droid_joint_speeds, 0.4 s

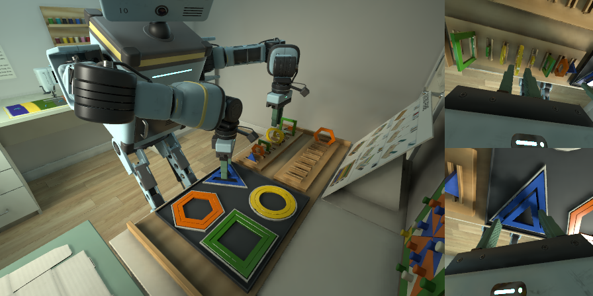R joints 126 16 -110 106 -89 71 58, 436 -28 841, 1 -1 -100, 51 -86 1, 74. L joints 127 54 -99 115 94 -86 60, 462 250 920, 0 0 -100, -1 -100 0, 20. Torso joints 386. Base. Camera 790 -460 1253, -56 65 -51, 76 65 -1

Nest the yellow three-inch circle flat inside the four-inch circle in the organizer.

[-0.03, 0.00, -0.02, -0.03, -0.03, -0.02, -0.03, 0.38, -0.11, 0.00, -0.04, 0.00, -0.11, 0.09, 0.00, 0.82, 0.000, 0.000, 0.000, 0.000]
